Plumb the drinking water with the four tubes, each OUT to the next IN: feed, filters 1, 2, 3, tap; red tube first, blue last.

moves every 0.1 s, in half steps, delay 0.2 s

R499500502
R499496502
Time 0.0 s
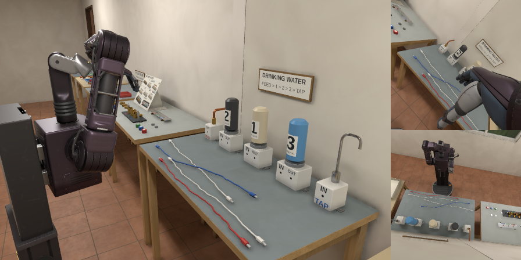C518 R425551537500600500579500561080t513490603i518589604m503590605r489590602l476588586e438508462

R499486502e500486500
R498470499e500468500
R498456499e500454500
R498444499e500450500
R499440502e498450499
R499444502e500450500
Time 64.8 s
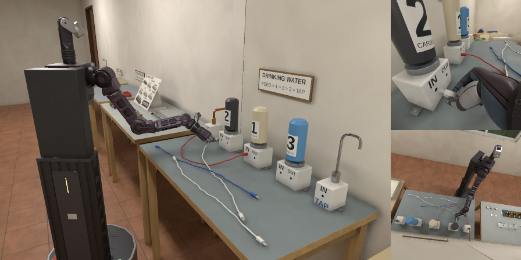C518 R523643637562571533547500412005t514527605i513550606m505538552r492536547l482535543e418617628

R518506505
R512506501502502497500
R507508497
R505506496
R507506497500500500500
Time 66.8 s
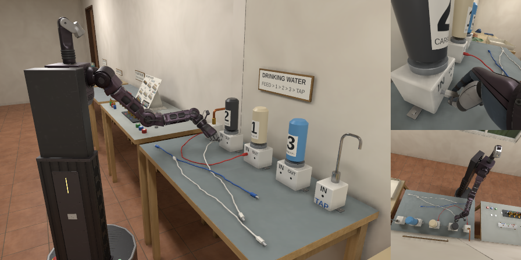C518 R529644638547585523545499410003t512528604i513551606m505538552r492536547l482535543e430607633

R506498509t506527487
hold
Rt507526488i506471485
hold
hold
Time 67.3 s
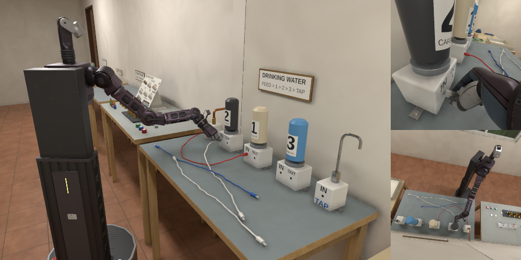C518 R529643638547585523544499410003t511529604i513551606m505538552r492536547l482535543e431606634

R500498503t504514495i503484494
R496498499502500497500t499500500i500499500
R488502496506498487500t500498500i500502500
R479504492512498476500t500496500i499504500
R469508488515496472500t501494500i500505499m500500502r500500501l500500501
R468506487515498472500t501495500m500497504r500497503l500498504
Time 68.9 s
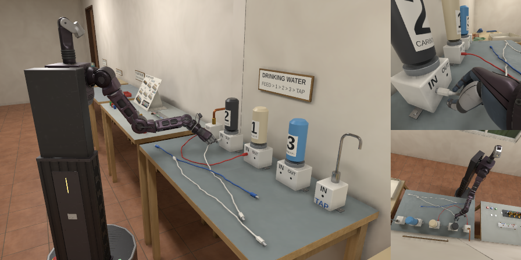C518 R525644636563570533546500411007t512525604i513553605m506537562r492534555l482532550e419616629

Rt500504500i501494500
Rt500506500i501494500
R499498502t500506500i501493499
R500498503t500505500i501492499
R503496507t500506500i501492498
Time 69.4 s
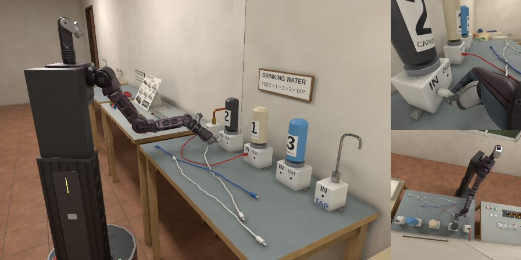C518 R525644636563571533546500411000t512530605i513548606m506537563r492534555l482532550e420616629

R506496512t500507500i501492498
R511494515t501506499i501494498
R515494518t503512496i503485495m500500499l500501499
R515492520t505521492i505476490m500500497r500500498l501500498
R515494520t505526489i505473486
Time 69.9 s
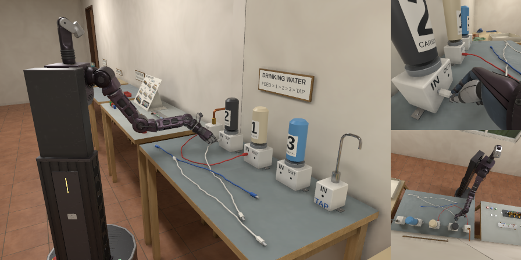C518 R526644637563571532546500411000t509534606i513546606m506537563r492534555l482532550e421615630

R518498520t505525489m500500497r500500497l501500498
Rm500500497l500500498
Rr500500498l500500498
R509498516m500500497r500500498l500500498
Rr500500498
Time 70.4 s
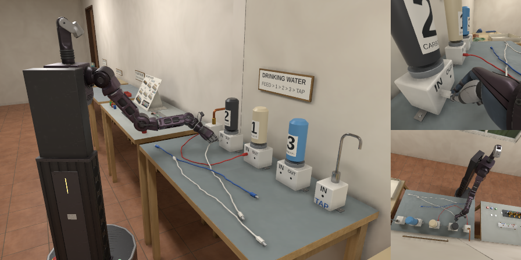C518 R527643638563571532545500411000t509536605i513546606m506537558r492534552l483533547e422614631

Rm500500498r500500498l500501498
Rm500500498r500500498
Rm500500498l500501498
Rt506522490i505472486m500500498
R504498508t505514494i503480492m500500501r499501501l500500501
R499496502t504498499i501497498m500500505r499501504l501498502
R497496500t504487500i499509499m500499507r500500504l500499504
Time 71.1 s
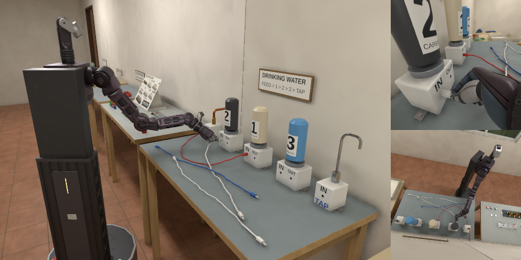C518 R527643638563571531545500411000t509537605i513547606m506537554r492533548l482534543e422614632

R497492500t503485500i498511499m500499506
R485480494t502487500i498511498m500500502r500500502l500500503e492508484
R470464484t500494500i499509499m500500502r500500502
R441458469t500499500i500502500
R421462459i500499501r500500502l500500501
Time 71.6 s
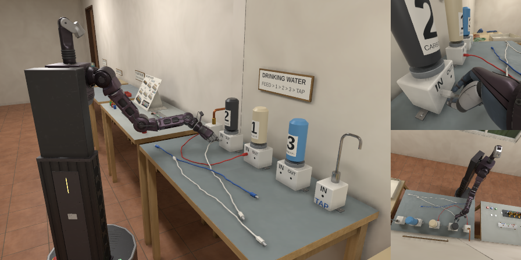C518 R526641638563571533546500411013t513521605i512557605m506536561r492534553l482533548e419616629

R418472457i500497501l500500501
R432480465
R457490477
hold
hold
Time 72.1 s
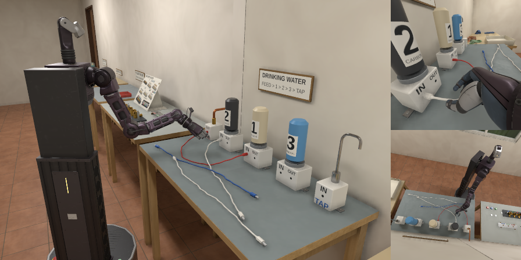C518 R510634629563570533546500411013t513521605i512557606m506536562r492534555l482532550e406623623

hold
hold
B499498499
B495491496
B490482491
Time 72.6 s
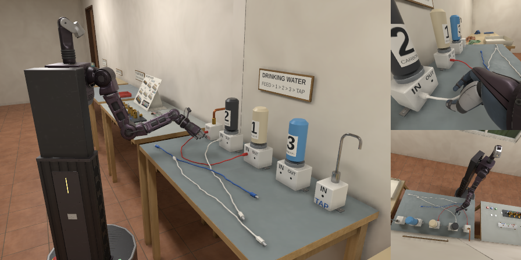C518 R509634628563570533546500411013t513521605i512557606m506536562r492534555l482532550e406623623

B485472485
B480463480
B476455477
B472449474
B469445471
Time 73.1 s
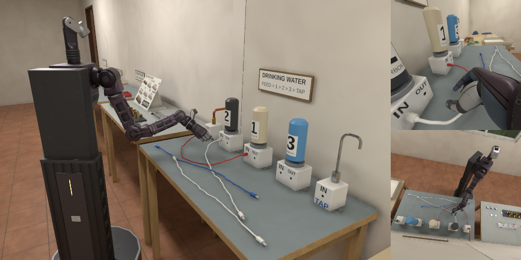C518 R522634613565570529542500409013t513521605i512557606m506536562r492534555l482532550e421623610

B467442469
B467441468
B467440468
B467442469
B469446472
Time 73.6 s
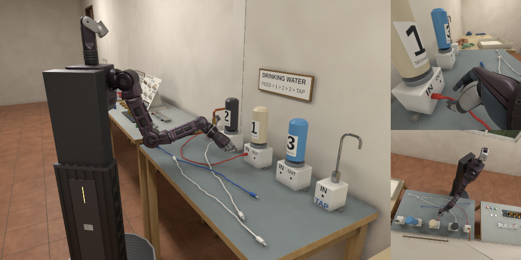C518 R550634575567570523532500405013t513521605i512557606m506536562r492534555l482532550e450623582

B472451474
B477457477
B481465481
B486473486
B491484491
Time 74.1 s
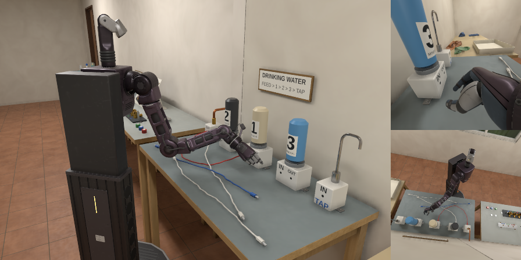C518 R571634539569571516523500403013t513521605i512557606m506536562r492534555l482532550e470623558

B496493496
hold
hold
hold
hold
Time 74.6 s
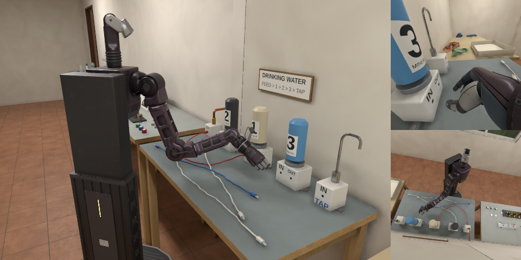C518 R575634531569570515521500402013t513521605i512557606m506536562r492534555l482532550e474623553

hold
hold
hold
hold
hold
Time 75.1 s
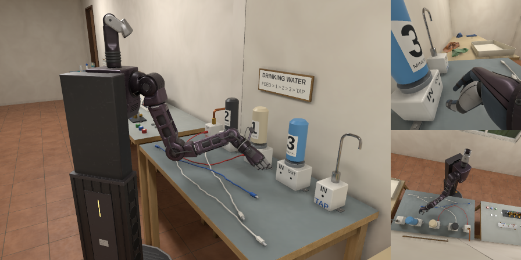C518 R575634531569570515521500402013t513521605i512557606m506536562r492534555l482532550e474623553

hold
R499496496500504500500
R502492482501514498500
R503486463502528494500e525492530
R499484442503544492500e538486549
R491484429505558493500e551478565
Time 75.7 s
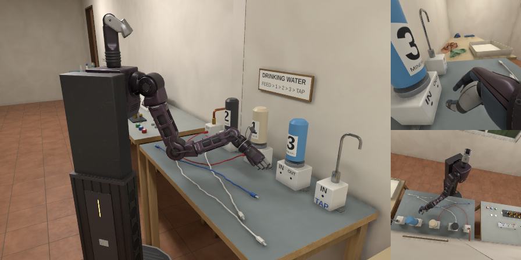C518 R576633527571570509513500401013t513521605i512557606m506536562r492534555l482532550e476622555

R479492422505568498500e561466573
R462504427508574503500e567456579
R449518441508576507500e569444580
R437530461511574512500e570436578
R433538485510568519500e566428572
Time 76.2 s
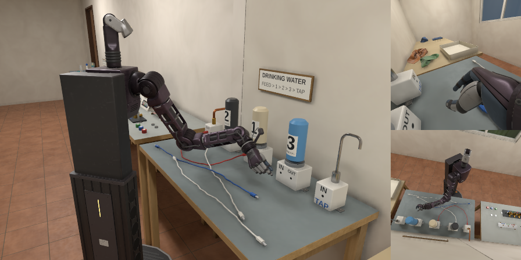C518 R570632509568569476461505408013t513521605i512557606m506536562r492534555l482532550e489614572

R435542509512558521500e561428562
R444540527511546523500e552430550
R455534537512534521500e545436539
R468524537509524518500e536446525
R479516531505516515500e526460516
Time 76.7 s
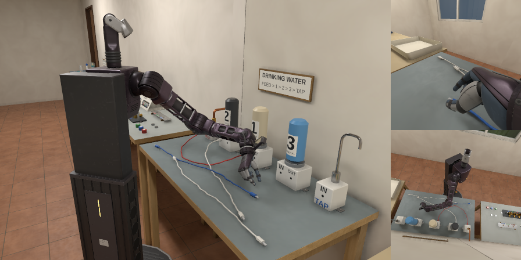C518 R556642510541581458426503433013t513521605i512557606m506536562r492534555l482532550e502599586

R487508519503508510500
hold
R496500501502502501500
hold
hold
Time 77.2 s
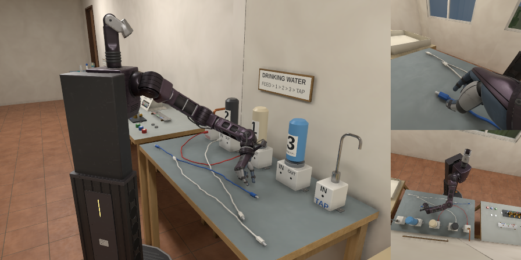C518 R553644514532585458421500438013t513521605i512557606m506536562r492534555l482532550e505594589

R502512488500502500500
R506526477498506499500
R506534470
R504536476500506500500
R501532485
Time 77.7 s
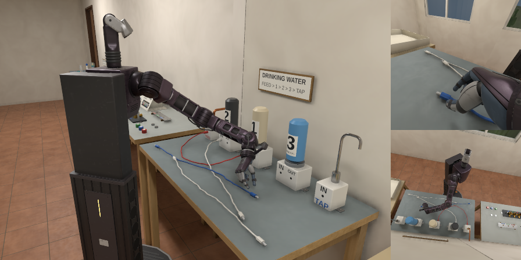C518 R554648511531585457419499441013t513521605i512557606m506536562r492534555l482532550e506595583

R500528494
R498518499
hold
hold
hold
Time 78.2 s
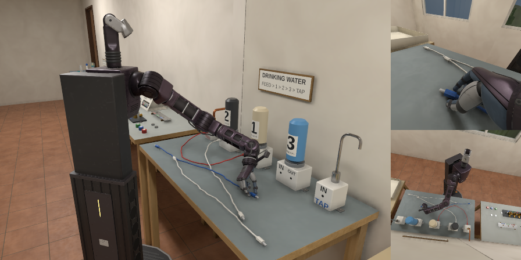C518 R554654509530585456418500442013t513521605i512557606m506536562r492534555l482532550e507598578

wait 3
R498500499t500505500i501494500
R500502500
Rt500505500i501493500
R497502501t499505500i500494500
Rt499502500i500498500
Rt501512496i502488495m500500499r500500499
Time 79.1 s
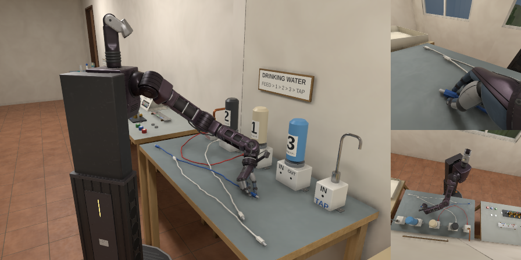C518 R555654509530585457418500442006t513525605i513552606m506536562r492534555l482532550e507598578

Rt502523491i504479490m500500497r500500497l501501498
Rt503530486i506472485
Rt502529486i505474486m500500497
R497498501t502529486i506473485m500500497r500500498l500500498
R496482499r500500498
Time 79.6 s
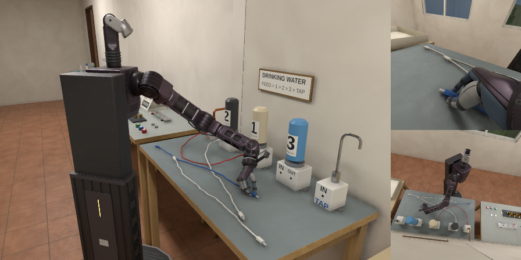C518 R555654509531585457418500442003t514527604i513549605m506536560r492534553l483533548e507598578

R491460495t501525489i505475488m500500497r500500498l500500498
R479438486501504498500t500517494i503483493r500500498l500500498e509474529
R464430477501508498500t500513496i502487495m500500497r500500498e509472529
R440446460500516500500r500500498l500501498e507480517
R419468446498522499500r500501498e502496501
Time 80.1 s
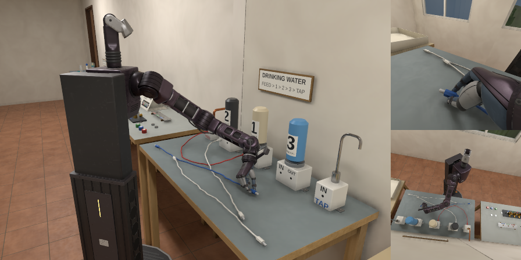C518 R553647507530585457418500443003t513527604i513550605m506536556r492534550l482533545e507594583

R405488439498526499500m500501499e502506488
R406498441500526500500t502517494i503484494l500501499
R426522459500522500500t501515495i502487495m500501499r499501499
R450542480500514500500t502517494i503484494
R473552499t501514495i502486495
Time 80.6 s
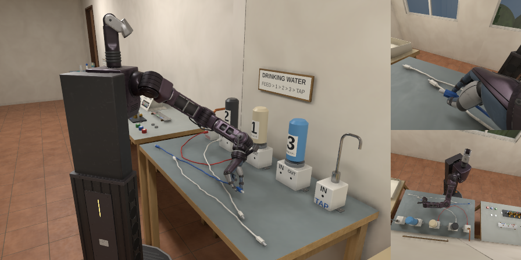C518 R534642495523585452409501459004t513527604i513550605m506537553r492535548l482535543e508595581

R488546504499502502500r500501499
R494538504
R497530503
R497520503
hold
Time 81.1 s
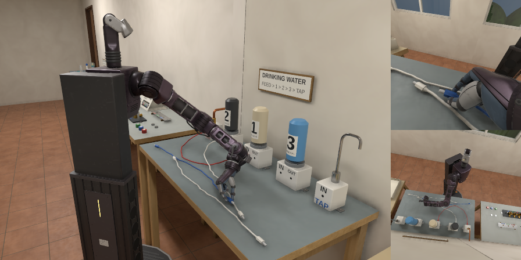C518 R529652494520585451407500463004t513527604i513550606m506538553r491536547l482535543e504600579

hold
Rt501517494i503483493
Rt500515495i503484494
Rt501518494i504481493
Rt501521492i504479490
